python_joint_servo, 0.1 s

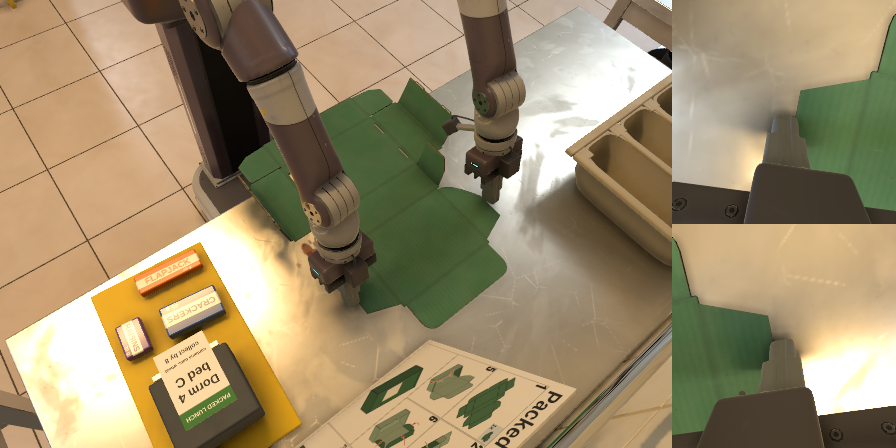R joints -3 80 2 59 -7 20 9, 649 -165 16, 33 -2 -94, 1 -100 3, 0. L joints -2 78 6 58 -7 20 8, 645 179 16, 32 3 -95, 2 -100 -2, 0. Torso joints 837. Base. Camera 839 -371 776, -36 31 -88, 60 80 4
right.servo_j([-0.056, 1.398, 0.030, 1.032, -0.126, 0.350, 0.154])
right.gripper.move(0.000)
left.servo_j([-0.032, 1.354, 0.103, 1.012, -0.115, 0.345, 0.145])
left.gripper.move(0.000)
torso.move(0.837)
base.move(0.000, 0.000, 0.000)

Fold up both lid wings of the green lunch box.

right.servo_j([-0.059, 1.400, 0.028, 1.030, -0.096, 0.350, 0.132])
left.servo_j([-0.035, 1.357, 0.102, 1.011, -0.088, 0.343, 0.127])
